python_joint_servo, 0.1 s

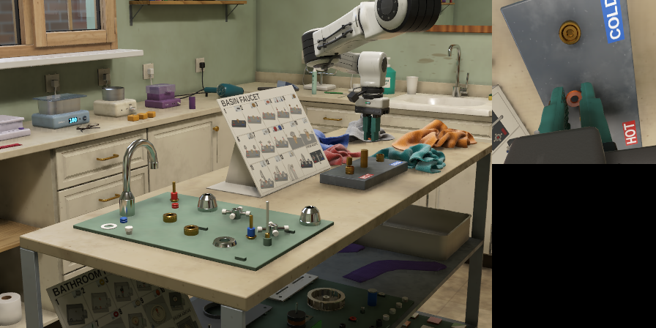R joints 43 73 92 60 -77 -80 11, 456 -573 122, -1 0 -100, -91 42 1, 16. Torso joints 582. Base. Camera 234 1588 529, 27 -94 -23, -96 -28 0
arm.servo_j([0.749, 1.274, 1.608, 1.046, -1.335, -1.393, 0.188])
arm.gripper.move(0.016)
torso.move(0.582)
base.move(0.000, 0.000, 0.000)

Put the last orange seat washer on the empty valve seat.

arm.servo_j([0.898, 1.252, 1.567, 0.823, -1.333, -1.352, 0.325])
arm.gripper.move(0.014)
